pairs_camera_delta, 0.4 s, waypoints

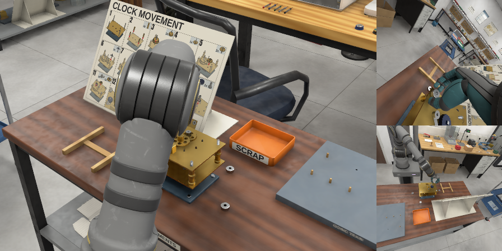R -100 23 990, 2 82 57, -73 -37 57, 23, tips 13 21 104, 20 57 105, 5 56 105. Base. Camera 702, -1 -82 -57

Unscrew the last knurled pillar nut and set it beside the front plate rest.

position x=+0 y=+1 z=-1 rotation rx=+0.6 ry=+36.9 rz=+25.2 grip=-1 thumb thumb_x=+0 thumb_y=+1 thumb_z=+0 index index_x=+0 index_y=+0 index_z=+0 middle middle_x=+0 middle_y=+1 middle_z=+0 | base forward=+0 left=+0 turn_left=+0.0
